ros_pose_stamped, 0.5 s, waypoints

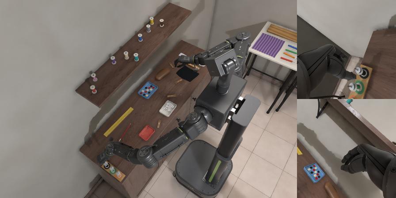R 453 -195 580, 47 17 -87, 82 30 50, 4, tips 12 31 105, 20 47 105, 5 48 105, -9 34 56, -18 33 50. L 507 594 356, 3 1 -100, -57 -82 -3, 36, tips 12 -8 106, 14 -73 107, 4 -40 81, -9 -33 56, -18 -33 50. Base. Camera -154 796 1903, 38 -41 -83, -80 -60 -7
right_pose: {position: {x: 0.4526, y: -0.1948, z: 0.5798}, orientation: {x: 0.555, y: 0.791, z: 0.210, w: 0.148}}
right_gripper: {position: 0.0043}
right_thumb: {thumb_x: 0.0122, thumb_y: 0.0310, thumb_z: 0.1049}
right_index: {index_x: 0.0196, index_y: 0.0475, index_z: 0.1052}
right_middle: {middle_x: 0.0054, middle_y: 0.0483, middle_z: 0.1053}
right_ring: {ring_x: -0.0085, ring_y: 0.0339, ring_z: 0.0557}
right_little: {little_x: -0.0176, little_y: 0.0326, little_z: 0.0502}
left_pose: {position: {x: 0.5069, y: 0.5944, z: 0.3556}, orientation: {x: -0.954, y: 0.299, z: -0.011, w: 0.011}}
left_gripper: {position: 0.0358}
left_thumb: {thumb_x: 0.0124, thumb_y: -0.0081, thumb_z: 0.1063}
left_index: {index_x: 0.0136, index_y: -0.0733, index_z: 0.1074}
left_middle: {middle_x: 0.0043, middle_y: -0.0396, middle_z: 0.0814}
left_ring: {ring_x: -0.0085, ring_y: -0.0334, ring_z: 0.0556}
left_little: {little_x: -0.0181, little_y: -0.0325, little_z: 0.0503}
base: {forward: 0.0000, left: 0.0000, turn_left: 0.000}

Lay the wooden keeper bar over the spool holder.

right_pose: {position: {x: 0.4526, y: -0.1947, z: 0.5798}, orientation: {x: 0.555, y: 0.791, z: 0.210, w: 0.149}}
right_gripper: {position: 0.0044}
right_thumb: {thumb_x: 0.0127, thumb_y: 0.0313, thumb_z: 0.1043}
right_index: {index_x: 0.0204, index_y: 0.0478, index_z: 0.1059}
right_middle: {middle_x: 0.0055, middle_y: 0.0482, middle_z: 0.1053}
right_ring: {ring_x: -0.0088, ring_y: 0.0338, ring_z: 0.0557}
right_little: {little_x: -0.0173, little_y: 0.0326, little_z: 0.0502}
left_pose: {position: {x: 0.5069, y: 0.5943, z: 0.3555}, orientation: {x: -0.954, y: 0.299, z: -0.011, w: 0.011}}
left_gripper: {position: 0.0806}
left_thumb: {thumb_x: 0.0124, thumb_y: 0.0110, thumb_z: 0.1040}
left_index: {index_x: 0.0195, index_y: -0.0892, index_z: 0.1041}
left_middle: {middle_x: 0.0051, middle_y: -0.0890, middle_z: 0.1051}
left_ring: {ring_x: -0.0086, ring_y: -0.0335, ring_z: 0.0556}
left_little: {little_x: -0.0179, little_y: -0.0325, little_z: 0.0504}
base: {forward: -0.0001, left: -0.0001, turn_left: 0.000}
